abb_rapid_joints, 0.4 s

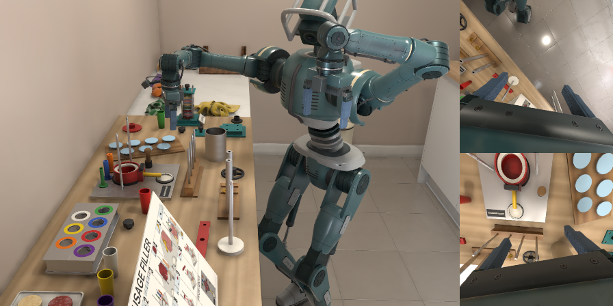R joints 98 54 -86 98 -87 99 69, 482 -280 208, 4 -2 -100, -41 -91 0, 108. L joints -21 129 44 92 -52 103 -152, 402 336 388, 0 0 -100, 0 100 0, 110. Torso joints 407. Base. Camera 1321 1040 826, -58 -69 -43, -76 64 1
T_ROB_R: MoveAbsJ [98.4,53.6,-86.0,97.6,-86.5,99.1,68.5], vmax, fine, tool0;
T_ROB_R: g_MoveTo 108.1;
T_ROB_L: MoveAbsJ [-21.1,129.0,43.6,92.0,-52.3,102.7,-151.8], vmax, fine, tool0;
T_ROB_L: g_MoveTo 110.0;
Set_torso [407.3];
Set_base [0.0,0.0,0.0];

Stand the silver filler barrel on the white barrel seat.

T_ROB_R: MoveAbsJ [98.2,53.6,-86.0,97.0,-86.4,99.1,68.0], vmax, fine, tool0;
T_ROB_L: MoveAbsJ [-21.4,129.4,43.7,91.8,-52.2,102.5,-151.8], vmax, fine, tool0;
Set_base [-50.2,46.6,-7.5];
